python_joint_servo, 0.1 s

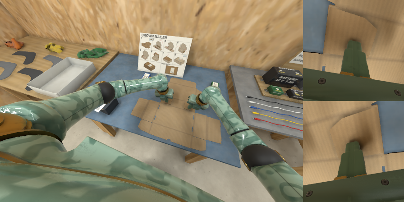R joints 50 9 -47 62 68 -88 58, 576 -73 23, 18 25 -95, 3 -97 -24, 0. L joints 61 19 -73 67 80 -74 69, 570 89 23, 20 -23 -95, 4 -97 24, 0. Torso joints 352. Base. Camera 129 28 599, 55 22 -80, 37 -93 0
right.servo_j([0.876, 0.165, -0.821, 1.085, 1.183, -1.530, 1.018])
right.gripper.move(0.000)
left.servo_j([1.060, 0.336, -1.267, 1.168, 1.389, -1.299, 1.208])
left.gripper.move(0.000)
torso.move(0.352)
base.move(0.000, 0.000, 0.000)

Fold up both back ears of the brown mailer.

right.servo_j([0.874, 0.162, -0.822, 1.071, 1.179, -1.517, 1.006])
left.servo_j([1.056, 0.330, -1.266, 1.154, 1.388, -1.290, 1.195])
